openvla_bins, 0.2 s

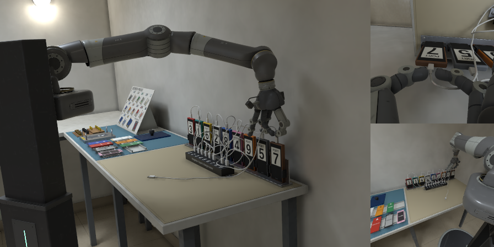R 330 44 1479, 19 97 17, -43 -8 90, 11, tips 0 -19 158, 30 115 165, 0 15 159, -30 115 165. Base. Camera 537, -7 -98 -19

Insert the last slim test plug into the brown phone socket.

126 114 125 128 128 128 34 128 128 128 128 132 124 128 128 128 128 128 128 128 128 128
